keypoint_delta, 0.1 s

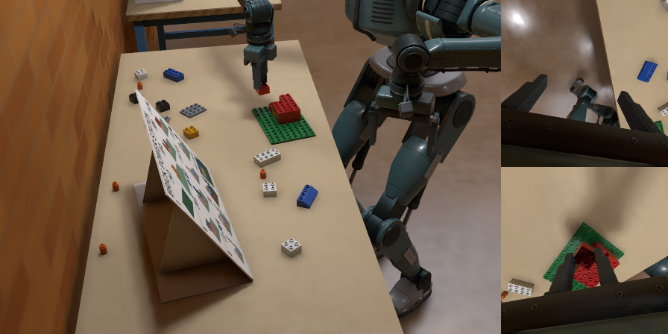R -11 872 1651, -1 100 -1, 40 1 92, 31. L 284 778 1169, 0 100 0, -91 1 41, 110. Base. Camera 977, -3 58 82, 100 4 0

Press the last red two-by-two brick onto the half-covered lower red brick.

R524514510502500510499500491 L500500500 B500500500
